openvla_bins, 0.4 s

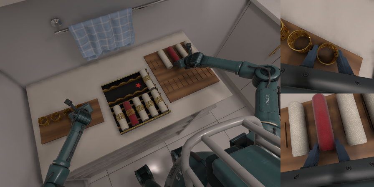R 246 -197 1059, -24 -10 96, 91 -38 19, 38. L -333 82 920, -38 -13 92, 81 -52 26, 45. Base. Camera 893, 0 -44 -90

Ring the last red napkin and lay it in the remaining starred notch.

126 119 105 128 126 125 62 136 109 94 123 147 119 79 128 128 128
